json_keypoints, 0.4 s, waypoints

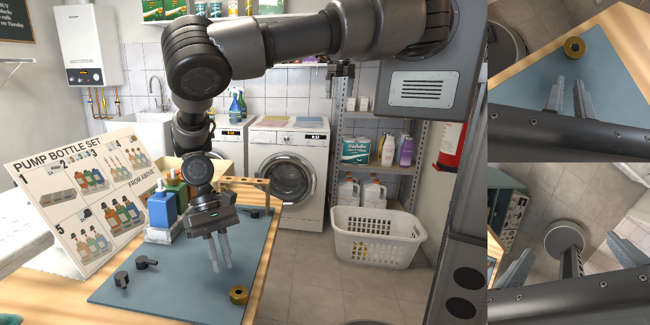R 369 -349 332, 0 0 -100, -42 -91 0, 110. L 337 481 47, -46 20 -87, 40 92 0, 16. Base. Camera -2 883 453, 54 -78 -32, -82 -57 -1
{"right": {"points": [369.9, -349.0, 451.5, 396.8, -290.5, 331.2, 341.9, -408.3, 331.9]}, "left": {"points": [391.6, 457.2, 151.3, 343.9, 497.8, 47.4, 329.3, 464.6, 47.4]}, "base": [0.0, 0.0, 0.000]}

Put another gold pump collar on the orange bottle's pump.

{"right": {"points": [370.0, -349.3, 451.4, 396.9, -290.8, 331.1, 341.9, -408.6, 331.7]}, "left": {"points": [370.1, 469.5, 160.5, 325.7, 521.6, 55.3, 326.1, 448.1, 44.8]}, "base": [0.2, 0.0, 0.000]}
